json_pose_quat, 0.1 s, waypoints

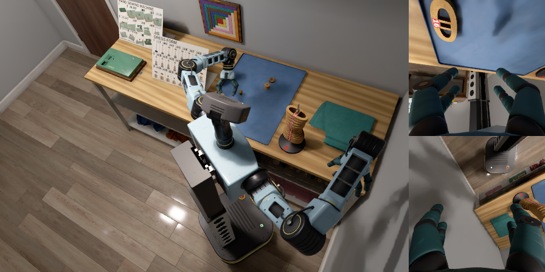R 332 -341 492, 0 0 -100, 0 100 0, 112, tips 19 -66 131, 19 66 131, -19 66 131, -19 -66 131. L 315 478 136, -41 -43 -80, 71 -70 1, 64, tips 19 40 131, 19 -40 131, -19 -40 131, -19 40 131. Base. Camera -154 -520 1504, 13 51 -85, 86 -49 -16
{"right": {"position": [0.332, -0.341, 0.492], "rotation": [0.001, 0.001, -1.000, -0.001], "gripper": 0.112, "thumb": [0.019, -0.066, 0.131], "index": [0.019, 0.066, 0.131], "middle": [-0.019, 0.066, 0.131], "ring": [-0.019, -0.066, 0.131]}, "left": {"position": [0.315, 0.478, 0.136], "rotation": [0.127, 0.876, 0.366, -0.286], "gripper": 0.064, "thumb": [0.019, 0.040, 0.131], "index": [0.019, -0.040, 0.131], "middle": [-0.019, -0.040, 0.131], "ring": [-0.019, 0.040, 0.131]}, "base": [0.000, 0.000, 0.000]}

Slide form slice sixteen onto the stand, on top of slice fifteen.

{"right": {"position": [0.332, -0.341, 0.491]}, "left": {"position": [0.290, 0.543, 0.088], "rotation": [0.089, 0.911, 0.276, -0.294], "gripper": 0.065}, "base": [0.000, 0.001, 0.000]}
